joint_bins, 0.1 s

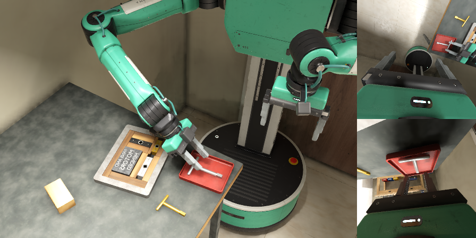R joints 79 44 -95 101 -68 42 -47, 581 -64 55, 2 72 -69, -100 3 0, 40. L joints 110 35 -92 95 108 -98 61, 587 152 297, 0 0 -100, 0 -100 0, 110. Torso joints 631. Camera 1234 162 929, -64 -29 -71, -41 91 -1

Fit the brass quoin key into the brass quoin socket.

131 125 131 118 132 137 126 105 128 128 128 128 128 128 128 255 128
